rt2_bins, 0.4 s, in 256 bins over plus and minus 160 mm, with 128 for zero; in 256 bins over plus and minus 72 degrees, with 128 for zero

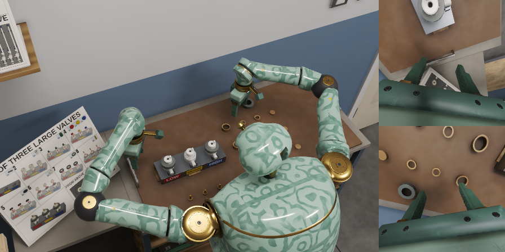R 575 -160 107, 0 1 -100, -51 86 1, 69. L 477 307 147, 0 0 -100, -83 55 0, 62. Base. Camera -351 480 1348, 58 -26 -78, -40 -91 1

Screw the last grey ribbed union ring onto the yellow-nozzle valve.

0 162 75 108 128 127 170 94 128 128 128 128 128 128 110 128 128 128
